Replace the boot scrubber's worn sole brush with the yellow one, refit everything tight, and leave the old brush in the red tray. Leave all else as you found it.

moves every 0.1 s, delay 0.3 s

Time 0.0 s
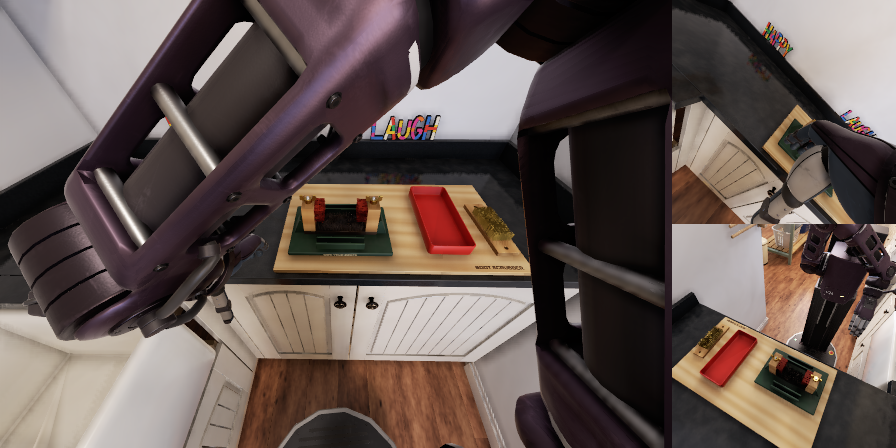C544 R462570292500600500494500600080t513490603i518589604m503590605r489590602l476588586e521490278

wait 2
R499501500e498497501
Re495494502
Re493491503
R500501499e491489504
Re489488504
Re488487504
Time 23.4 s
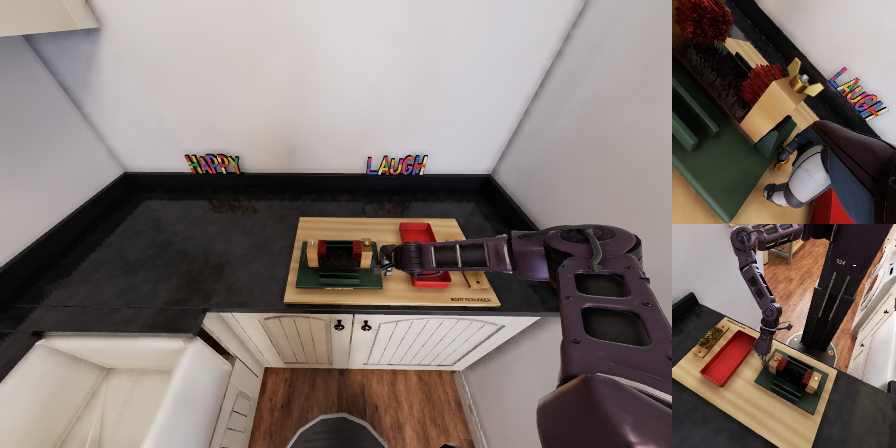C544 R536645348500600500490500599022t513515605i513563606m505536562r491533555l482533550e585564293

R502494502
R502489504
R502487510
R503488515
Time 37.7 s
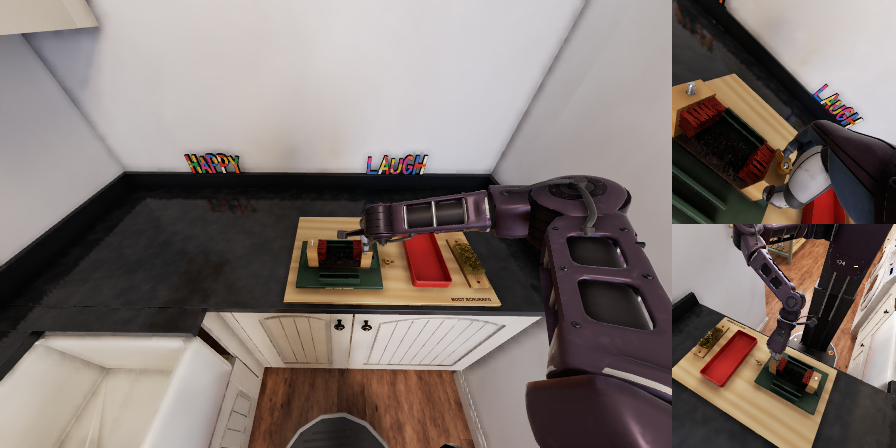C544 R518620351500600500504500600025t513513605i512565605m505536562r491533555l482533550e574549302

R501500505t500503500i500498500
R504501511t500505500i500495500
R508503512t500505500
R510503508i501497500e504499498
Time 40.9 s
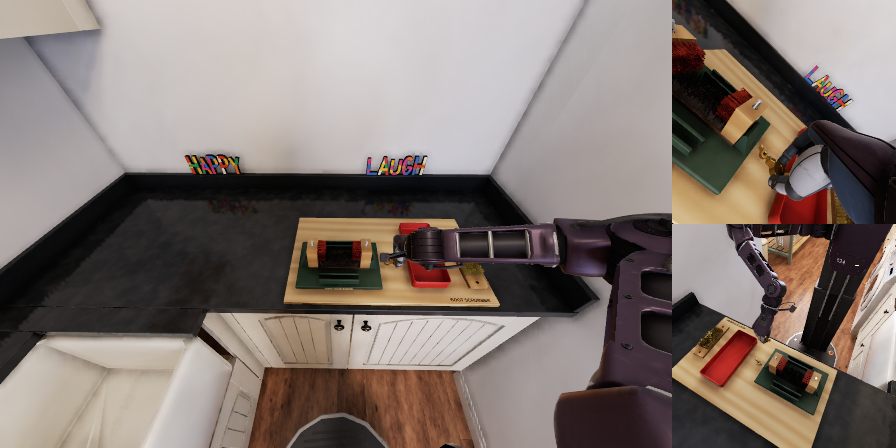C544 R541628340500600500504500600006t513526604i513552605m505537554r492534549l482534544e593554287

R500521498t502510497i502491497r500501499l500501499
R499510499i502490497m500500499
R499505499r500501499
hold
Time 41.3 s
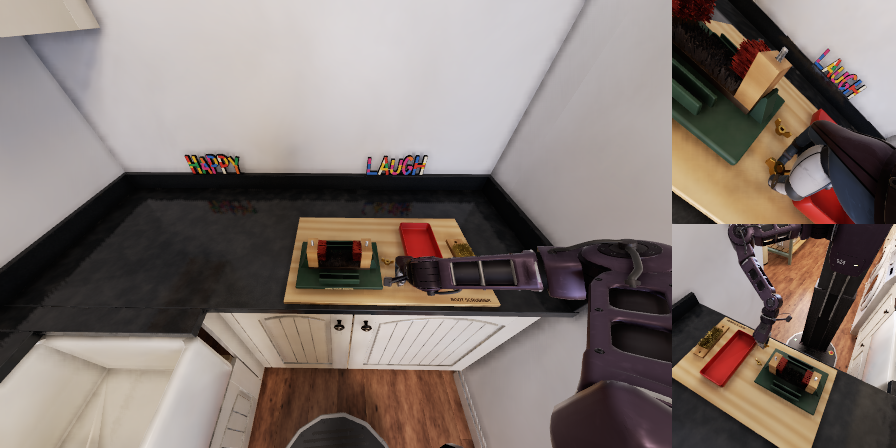C544 R544646337500600499504501600006t513526604i513552605m505538554r492535549l482534544e593564286

R499500500t501507498i500494498
hold
Rm500500501
Ri501493498r500500501l500500501
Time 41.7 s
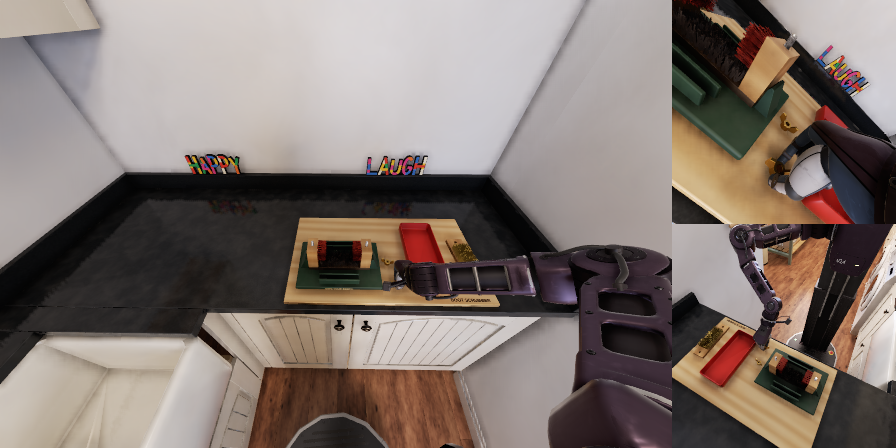C544 R544649337500600500504500600005t513527604i514552605m505538553r492536548l482535543e592567286

Rt500503499i500496499
R499500499t500499500i500499500m500500499r500500499l500500499
Rt500498500i500502500r500500499l500500499
R499499499t500496500i500504500
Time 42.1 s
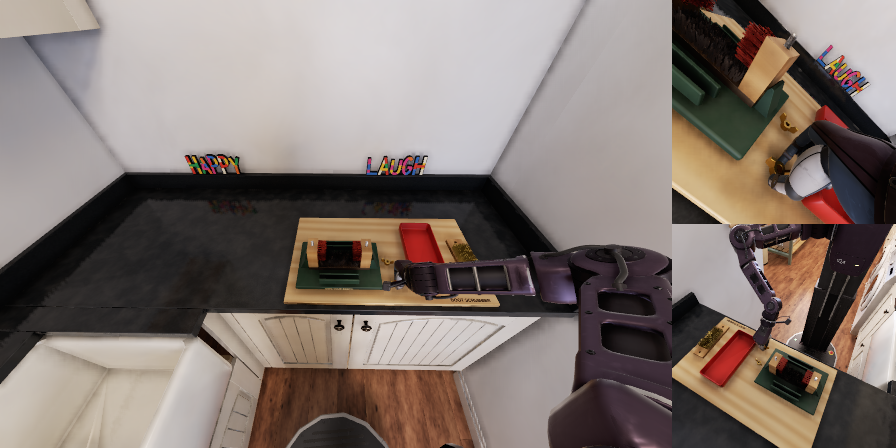C544 R544649337500600500504500600006t513527604i513552605m505538554r492536548l482535544e592567286

R499492499t500490500i500511500m500500502r500500501l500500501
R499481499t500489500i500512500m500499504r500499504l501498503
R498468500i500508500m500500505r500499503l501498504
R496457502m500500505r500499505l500499502
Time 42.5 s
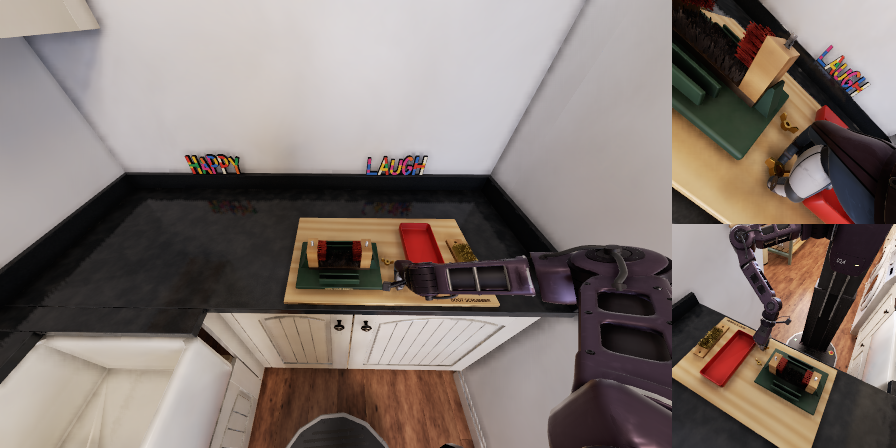C544 R544649337500600500504500600009t513524604i513554605m505538553r492536547l481535543e592567286

R490452506m500500505r500499504l500500501
R484452510r500499504l500500501
R476457516
R470464521m500500501l500500501
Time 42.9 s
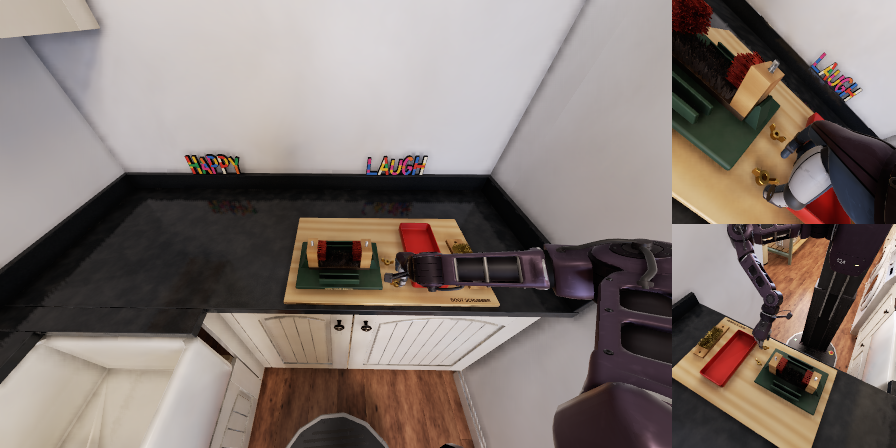C544 R543638338500600500504500600025t513513604i513565605m505537558r492535551l482533547e594561285

R464474525l500500501e470483527
R461483527l500500501
R464493524l501500502
R473503518
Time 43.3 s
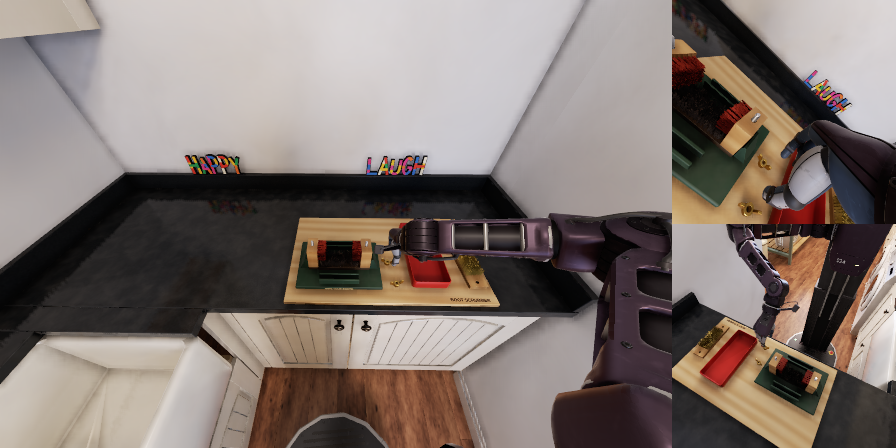C544 R535620344500600500504500600025t513513604i513565605m505537562r492534555l482533548e590553290

R484506510
R493504503
hold
hold
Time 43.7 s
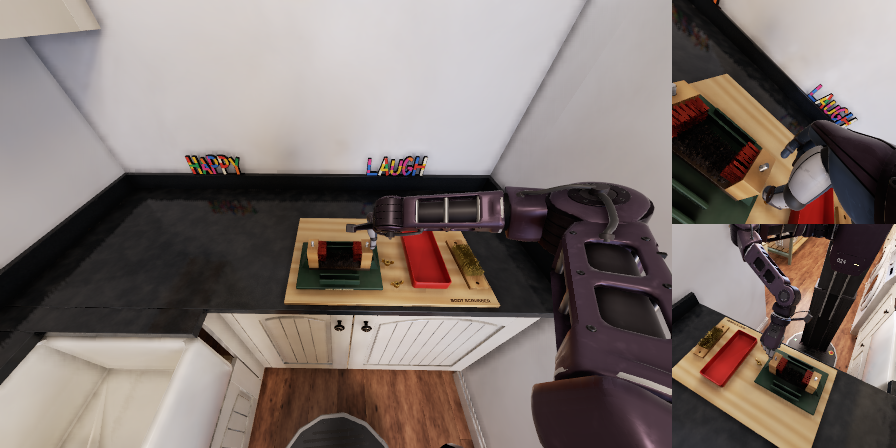C544 R522617354501600499504501600025t513513604i513565605m505537562r492534555l482533549e578551300

hold
hold
Rt500498501i500504501m500500504
Rt500491501i502512501m499503518
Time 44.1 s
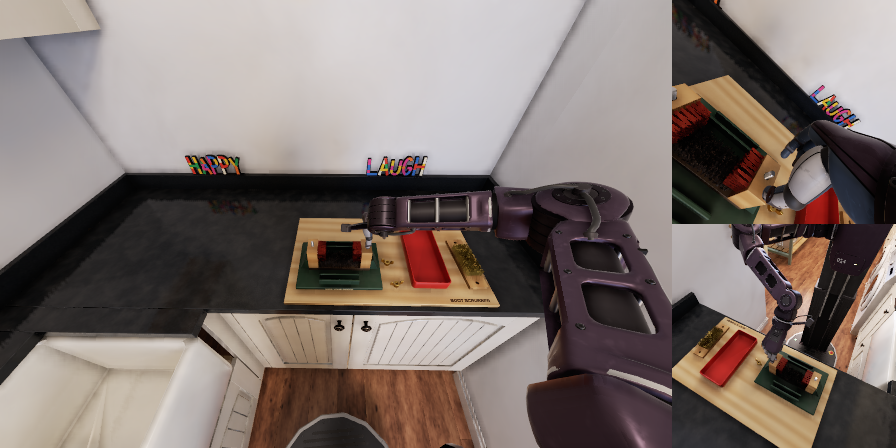C544 R520618355500600500504500600025t513513604i513565605m505537562r492534555l483533550e576551301

Rt500483501i504519500m499521536
Rt500480498i505518498m499541536
Ri505512498m501548523
Rm501531506
Rm501516500
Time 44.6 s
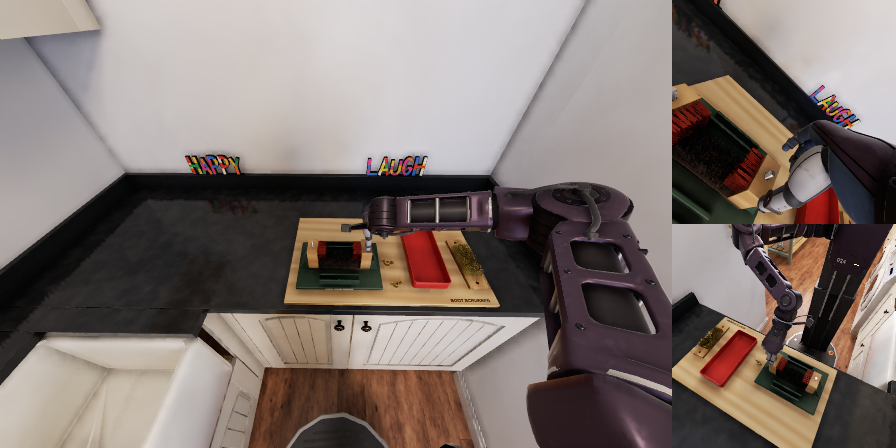C544 R521618355500600500504500600052t513500606i515581606m504547591r492534555l483533550e576551301

Ri501501500
Rt500501500i501499500m500499500
R499507499t500509501i500492501m500495500
R499518499i500495501m500495500
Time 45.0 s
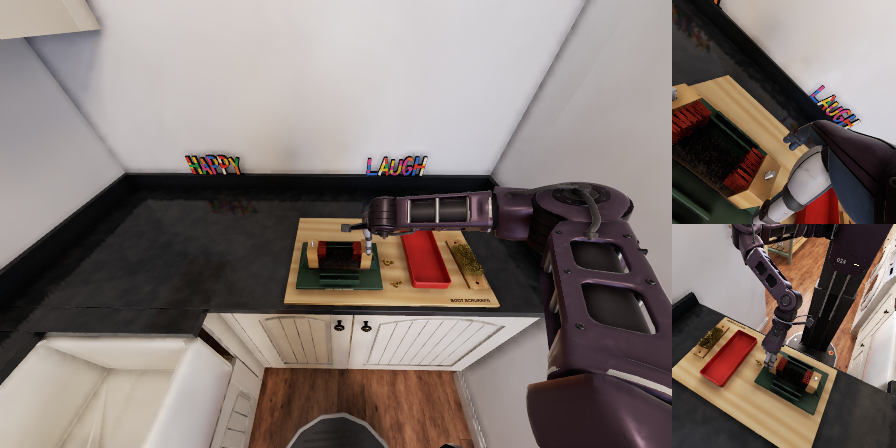C544 R521618355500600500504500600080t513490603i519589604m505588605r492534555l483533550e576551301

R499526499i500498500m500494500
R499525500i500502498
R499519499i500503498
R499511499
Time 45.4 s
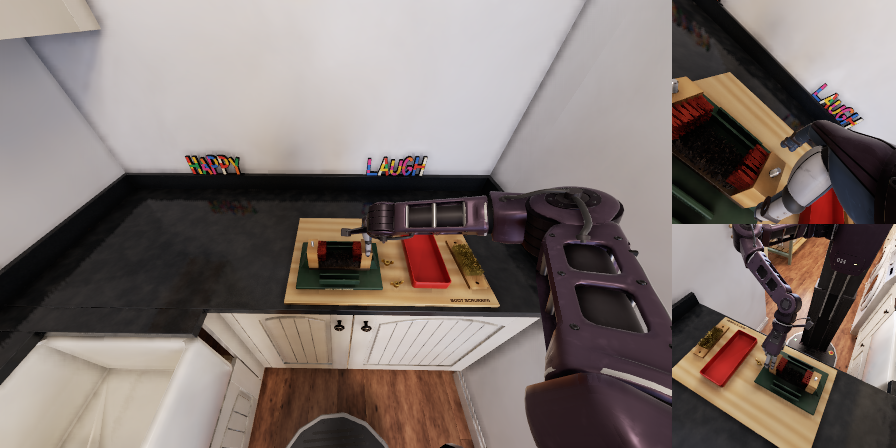C544 R520623355500600500504500600071t513498604i519580607m505584605r492534555l483533550e576553301

R499504498i501503498
R499501498t500501500i501505498
R499500499t500506501m500497500
Rt500511501i500502499m500494500r500500498l500500498
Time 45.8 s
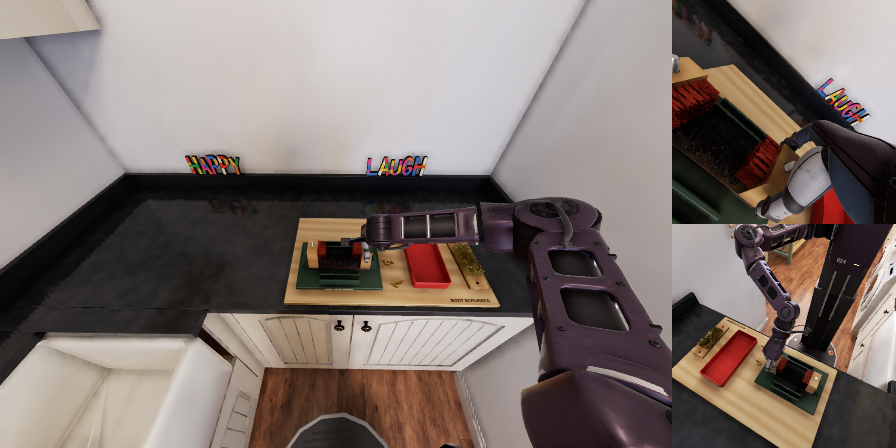C544 R520630355500600500504500600068t513499604i519579607m505580605r492534555l483533550e574558302

Rt500515501i500499500m500493500
Rt500503499i500503498r500500501l500500501
Rt500495499i500508498m500495500
Rt500497499m500499500
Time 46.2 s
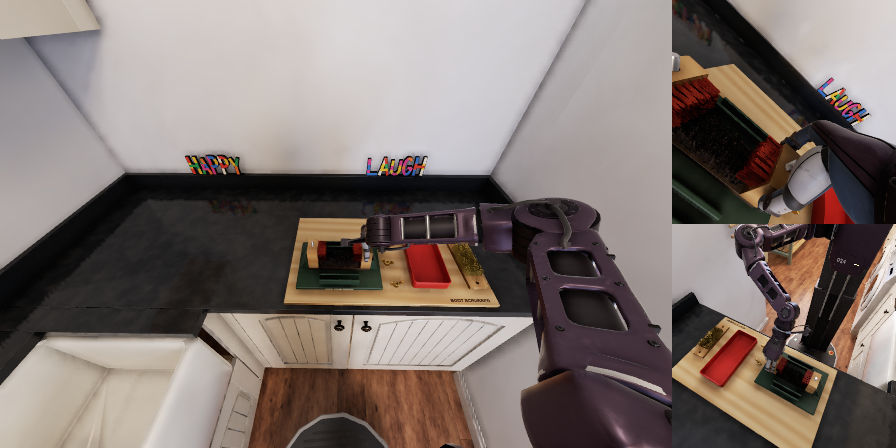C544 R520630355500600500504500600059t513506605i520579607m505576605r492534554l482533549e574558302

Rt501514499i500499500m500493499r500500499l500500499
Rt502531495i499486502m500486497r500500497l500500498
Rt503538491i499481502m500481496
R499496499t502534491i499486501m500480495r500500497l501500498
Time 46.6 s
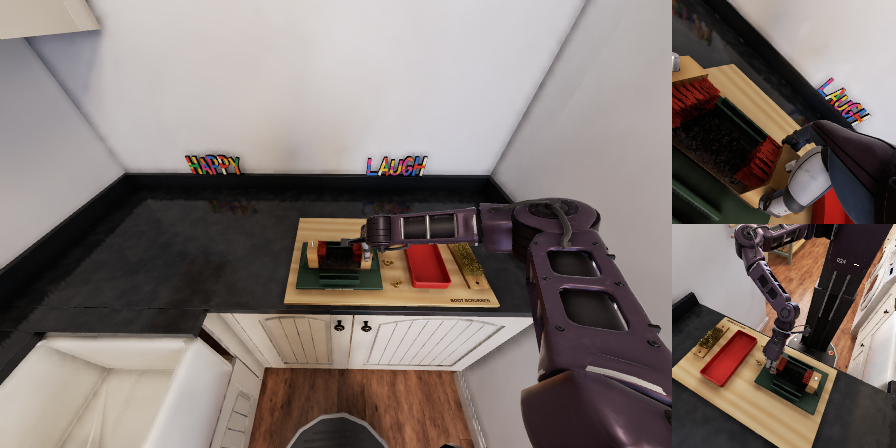C544 R520630355500600500504500600061t512505604i520585606m505572605r492534556l482533550e574558302

R499482500t502536489i500488499m500476494l501500498
R499467500r500500498
R499456499r500500498l500500498
R499453499i499490500r500500498l500500498
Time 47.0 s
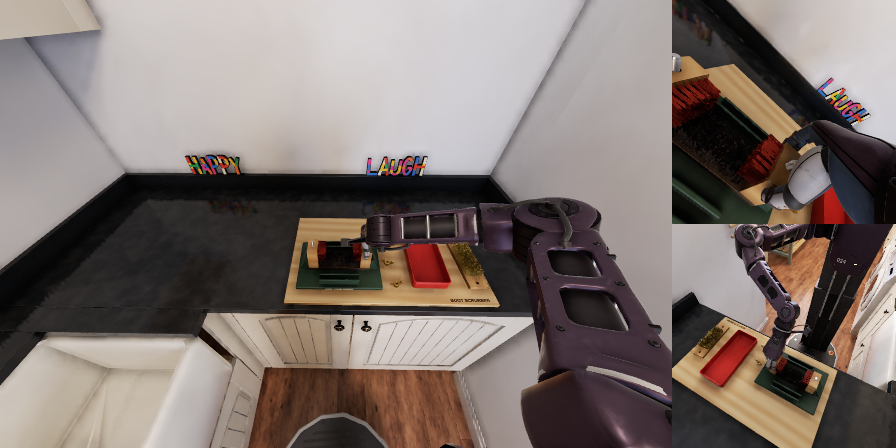C544 R520629355500600499504501600049t514511605i519574608m505572605r492534552l483533548e574558302

R499453500e505472495
R501456502r499500498l500501498e505474494
R508467511e505481494
R516479522
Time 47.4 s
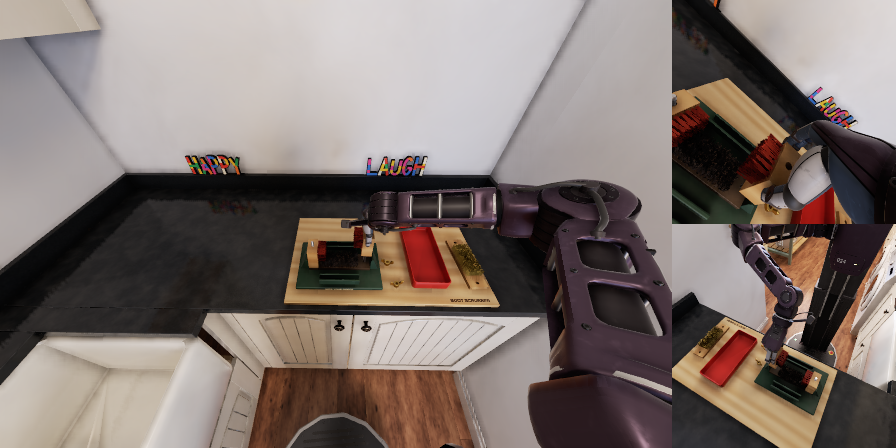C544 R520613355500600500504500600049t514511605i519573607m505572605r492533550l483533545e576550301

R525492532t501535489i500489500m499475493r500501499l500501499
R530502538
R532511539
R531518539
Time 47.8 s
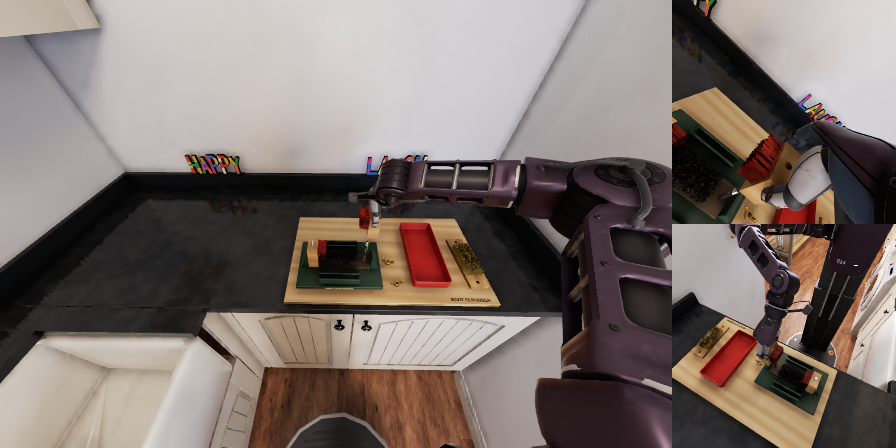C544 R525601361500600499504501600049t514511605i519574607m505572605r492533548l482534544e578542299

R527526535501500500500r500501499
R524533531
R520541525
R515545519
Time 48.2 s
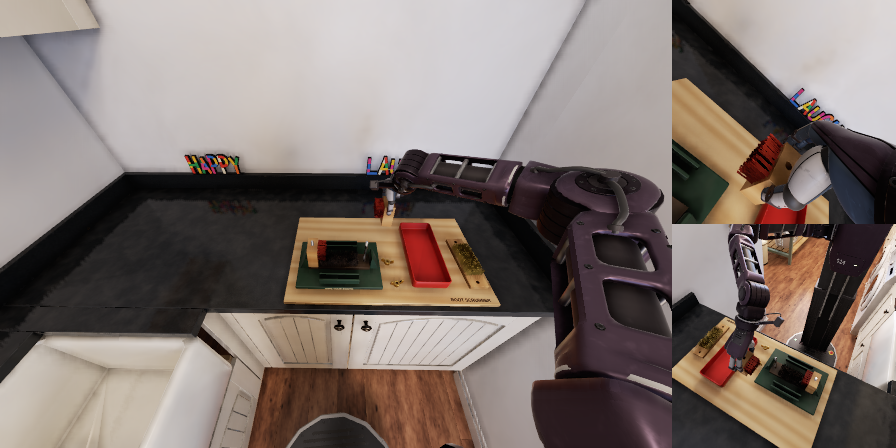C544 R538606377500600499504501600049t514511605i519573607m505572605r492534548l482535543e577546300

R509547511
R504544505
R500533501
R499520499t500535489r500501500
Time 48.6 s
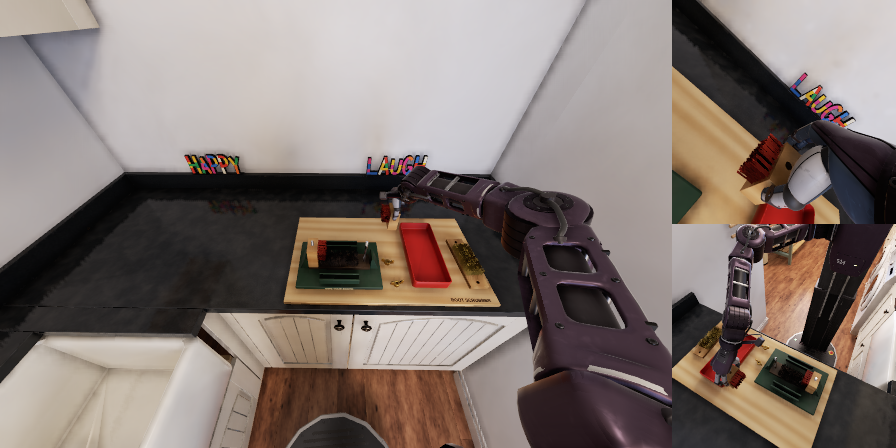C544 R547623387500600499504501600049t514511605i519573607m505572605r492535547l482535543e571557303

R498510499
R499504499
hold
hold
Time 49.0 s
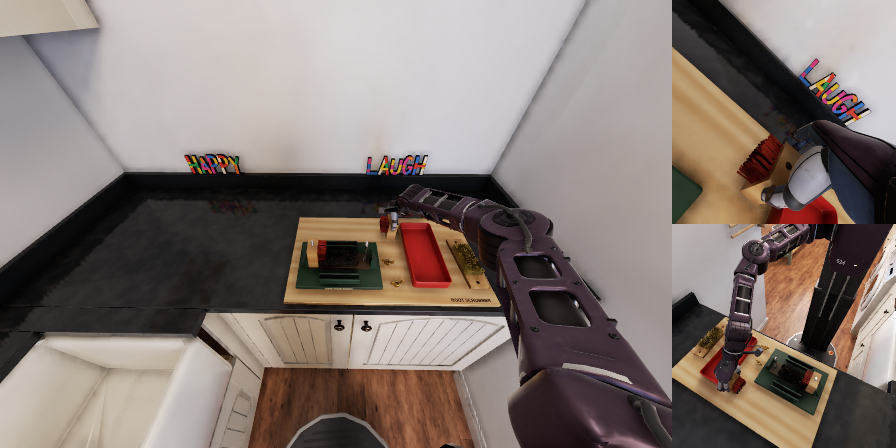C544 R547635388500600500504500600049t513511605i519573607m505572605r492535547l482535543e566566305

R499500498t500533491m500476494
Rt500517497i500495500m500488498
Rt500499500i500501500m499500500
Rt500498500i500503500m500502500
Rt500496500i500501501m500504500
